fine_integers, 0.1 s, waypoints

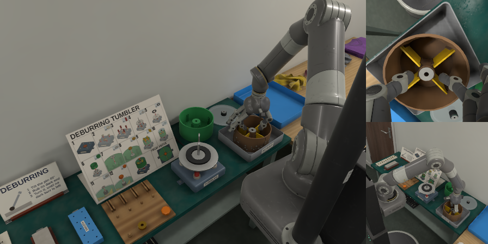R 534 -238 889, 0 0 -100, 50 87 0, 51, tips 0 -39 175, 30 109 169, 0 35 178, -30 108 169. Base. Camera -245 574 1812, 67 -38 -64, -49 -87 -1
53352,-23770,88950,-8058,-30307,-52,5136,0,-3942,17540,3034,10914,16853,0,3524,17767,-3034,10827,16882,0,0,0

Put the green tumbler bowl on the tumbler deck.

53517,-23451,92338,-8200,-30375,-23,5560,0,-4039,17542,3034,12121,15941,0,3809,17755,-3034,12027,15982,93,0,-9
